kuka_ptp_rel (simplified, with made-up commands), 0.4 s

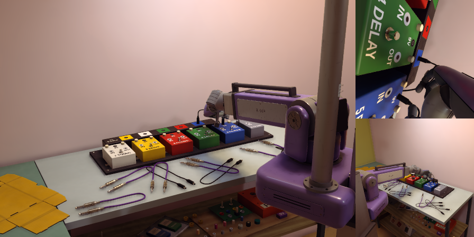R joints 20 80 48 -50 -36 -16, 630 -339 99, -8 -85 -52, 99 1 -17, 10, tips 17 27 104, 17 69 106, 6 35 82, -9 31 76, -18 31 67. Torso joints 649. Base. Camera -479 1258 797, 61 -72 -34, -77 -64 -2

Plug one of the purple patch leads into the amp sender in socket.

PTP_REL {A1 0.51, A2 2.53, A3 -6.8, A4 2.20, A5 -4.02, A6 12.35}
GRIP(9.9)
SET_ring({ring_x -0.2, ring_y 0.5, ring_z 1.9})
SET_little({little_x -0.2, little_y 0.6, little_z 1.1})
